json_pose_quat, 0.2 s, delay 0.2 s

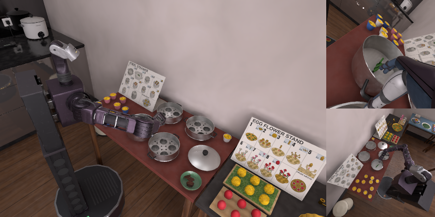R 439 -168 81, 0 -1 -100, -7 100 -1, 78, tips 12 -6 105, 20 85 106, 5 84 105, -8 34 55, -18 33 48. Base. Camera -71 -1013 1044, 47 64 -61, 83 -56 4
{"arm": {"position": [0.439, -0.168, 0.081], "rotation": [0.002, 0.034, -0.999, 0.004], "gripper": 0.078, "thumb": [0.012, -0.006, 0.105], "index": [0.020, 0.085, 0.106], "middle": [0.005, 0.084, 0.105], "ring": [-0.008, 0.034, 0.055], "little": [-0.018, 0.033, 0.048]}, "base": [0.000, 0.000, 0.000]}

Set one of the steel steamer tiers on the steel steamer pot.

{"arm": {"position": [0.458, -0.163, 0.121], "rotation": [0.002, -0.020, -1.000, 0.003], "index": [0.020, 0.084, 0.105], "ring": [-0.008, 0.034, 0.056], "little": [-0.018, 0.033, 0.049]}}
